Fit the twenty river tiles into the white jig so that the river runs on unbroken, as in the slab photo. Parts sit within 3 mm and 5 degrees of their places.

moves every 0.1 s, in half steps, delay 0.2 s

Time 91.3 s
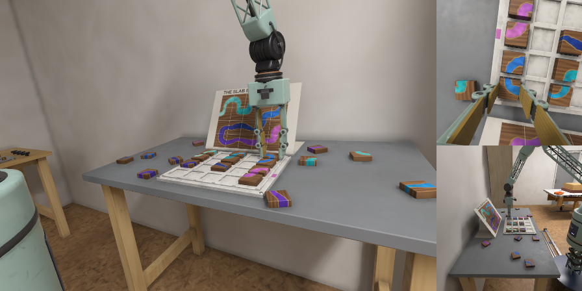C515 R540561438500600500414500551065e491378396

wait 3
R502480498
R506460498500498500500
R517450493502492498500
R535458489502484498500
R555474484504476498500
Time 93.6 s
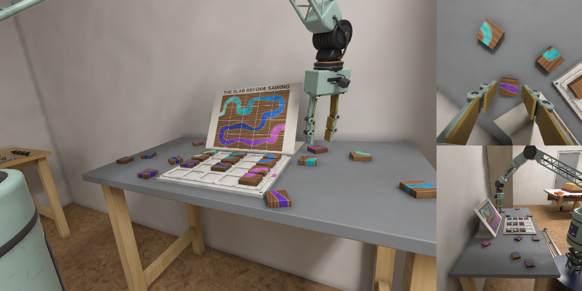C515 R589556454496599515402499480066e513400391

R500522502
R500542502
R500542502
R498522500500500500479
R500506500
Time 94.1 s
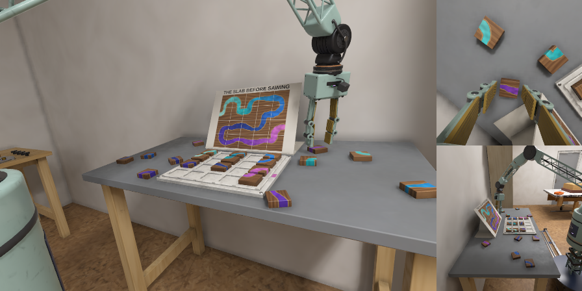C515 R589562454496599515402500481066e515404392

R500504500
hold
hold
hold
hold
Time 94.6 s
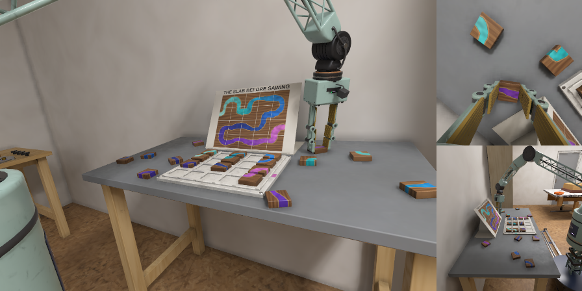C515 R589564454497599515402500481051e515404392

hold
R500480500500498500490
R496462498500496500500
R483448489500484500500
R467452479500470500500
R450458470498456502500
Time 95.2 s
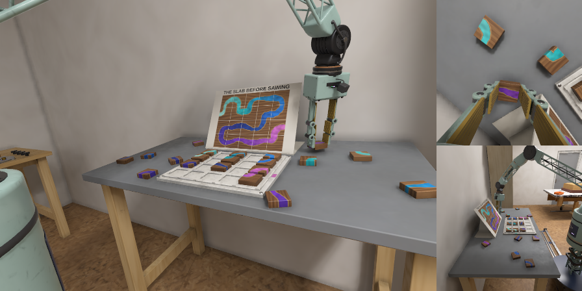C515 R587557453497599516403501475050e513399390

R435470461498444502500
R419486456498438504500
R409494451498438504500
R407500453496438504500
R405500455496438506500
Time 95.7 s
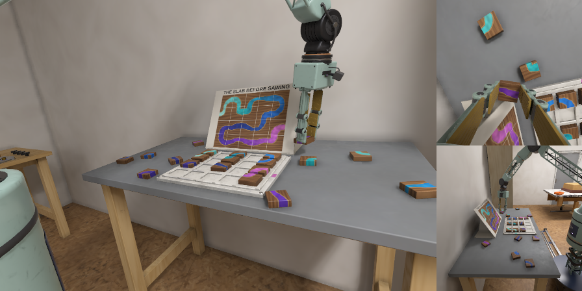C515 R569550442491599513428503431050e505385385

R403500457496438506500
R403500459496438504500
R403500461496438504500
R401500462496438504500
R400502464496438504500
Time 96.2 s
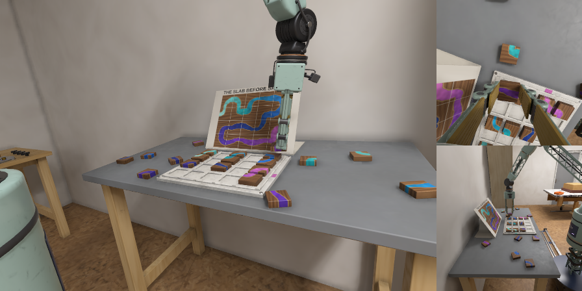C515 R543550430487599505478502403050e494374384

R398502466496438504500
R398500468496438504500
R396500470496438504500
R396500474496438504500
R398500476498438504500
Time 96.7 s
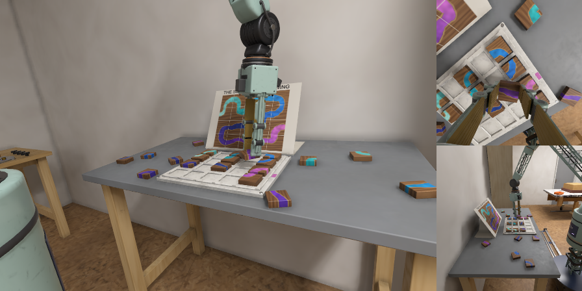C515 R515550420487599496536500407050e481364387

R405504479498438504500
R415510482498440504500
R433518487498450504500
R453520490498462502500
R472520494498476502500
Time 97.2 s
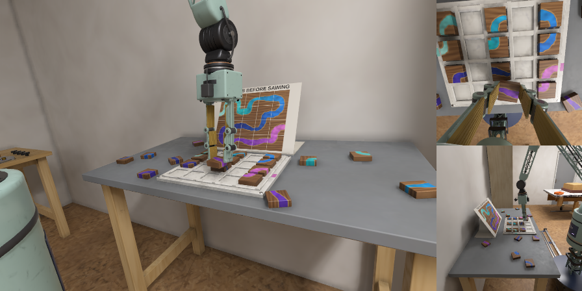C515 R491552415492599488580500440050e468359393

R486514497500490502500
R494506500500498502500
R498502500
hold
hold
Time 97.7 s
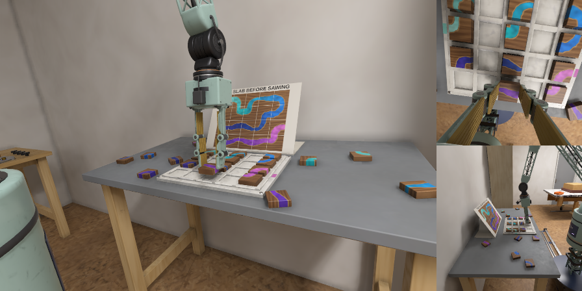C515 R487556414492599486586500449050e468361396

R500512500
R500522502
R502524502
R500518500
R500512500
R500506500500500500515
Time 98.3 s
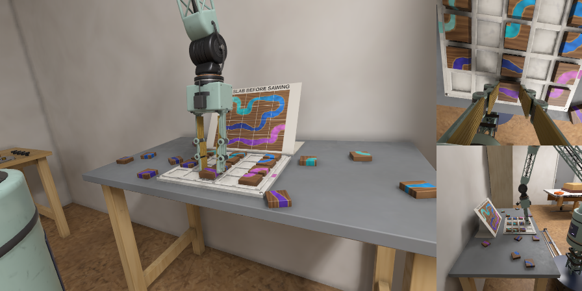C515 R487560414492599486586500449050e470365399

R500502500
hold
hold
hold
hold
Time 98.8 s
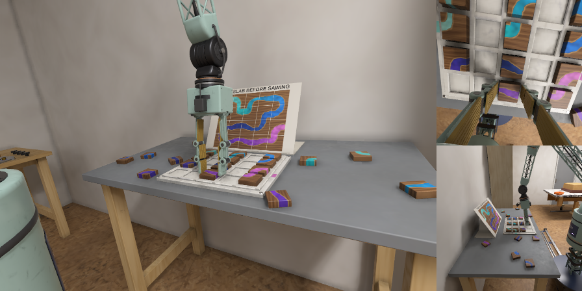C515 R487561414492599486586500449066e471365399

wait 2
R500480498
R504462498
R519452491502506498500
R537458485502512498500
R556474474504518498500
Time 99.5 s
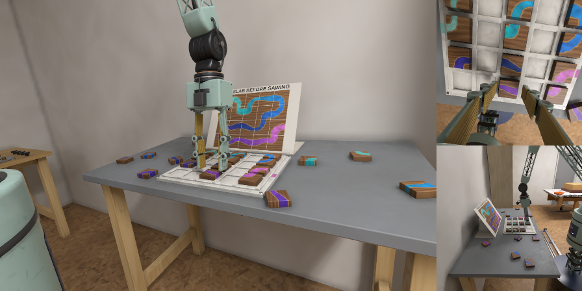C515 R489555414493599487585500448066e468360394

R573490469504522498500
R589500465502526498500
R595500459502526496500
R598500457502524494500
R600502457503524492500
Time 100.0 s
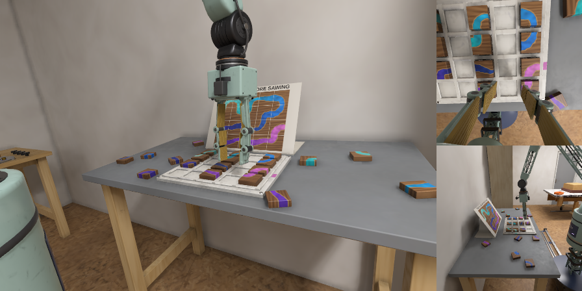C515 R510551405491599493572501431066e479359381

R599502459503526492500
R600500457503526492500
R598500457501524492500
R598500457501524490500
R599502459501524490500
